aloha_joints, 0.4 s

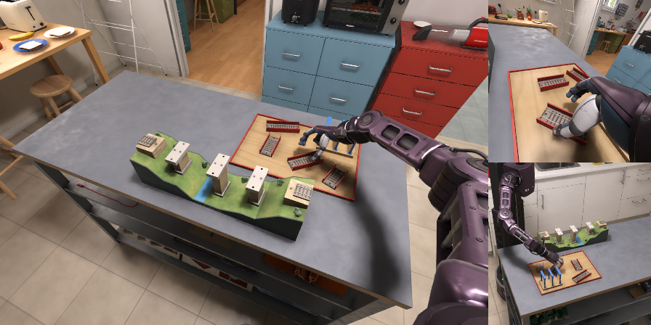R joints 61 55 -77 56 124 -42 -21, 583 -324 69, -5 48 -88, 99 11 0, 57, tips 13 5 105, 20 74 106, 5 74 105, -8 33 55, -18 33 50. Torso joints 736. Base. Head -12 49. Camera 127 -20 603, 64 -14 -76, -21 -98 0
[1.065, 0.957, -1.337, 0.970, 2.167, -0.727, -0.364, 0.70, 0.013, 0.005, 0.105, 0.020, 0.074, 0.106, 0.005, 0.074, 0.105, -0.008, 0.033, 0.055, -0.018, 0.033, 0.050, 0.736, 0.000, 0.000, 0.000, -0.215, 0.860]

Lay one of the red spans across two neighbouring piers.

[1.044, 0.940, -1.323, 0.933, 2.179, -0.724, -0.392, 0.70, 0.013, 0.004, 0.105, 0.020, 0.075, 0.106, 0.005, 0.074, 0.105, -0.009, 0.033, 0.055, -0.018, 0.033, 0.049, 0.736, 0.000, 0.000, 0.000, -0.216, 0.861]
